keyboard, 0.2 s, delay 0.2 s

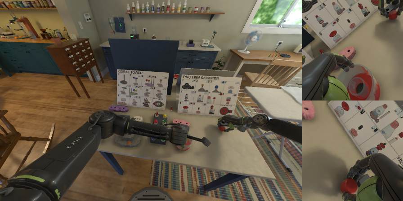R 483 594 381, 0 100 1, -37 -1 93, 25, tips 16 26 124, 24 66 125, 7 67 125, -10 42 56, -22 41 51. L 186 550 278, 16 99 -6, -38 1 -92, 84, tips 16 1 124, 24 -98 125, 6 -98 125, -10 -43 56, -22 -42 51. Base. Head 0 42. Camera 625, 0 67 74, 100 0 0

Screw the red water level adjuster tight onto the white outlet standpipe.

R> a11 r45 s4 e6 x15 L> a12 r45 s13 q5 x15
